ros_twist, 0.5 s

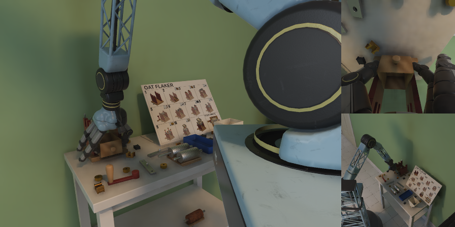R 531 -483 857, 23 -28 -93, 78 63 0, 80, tips 0 -59 176, 30 107 171, 0 45 178, -30 100 174. Base. Camera 216 295 1155, 9 -97 -22, -100 -9 -4

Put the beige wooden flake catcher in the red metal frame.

twist: {linear: {x: 0.012, y: -0.013, z: -0.006}, angular: {x: 0.00, y: 0.00, z: 0.00}}
gripper: {position: 0.065}
thumb: {thumb_x: 0.000, thumb_y: 0.000, thumb_z: 0.000}
index: {index_x: 0.000, index_y: 0.000, index_z: 0.000}
middle: {middle_x: 0.000, middle_y: 0.000, middle_z: 0.000}
ring: {ring_x: 0.000, ring_y: 0.000, ring_z: 0.000}
cmd_vel: {linear: {x: 0.000, y: 0.000}, angular: {z: 0.000}}
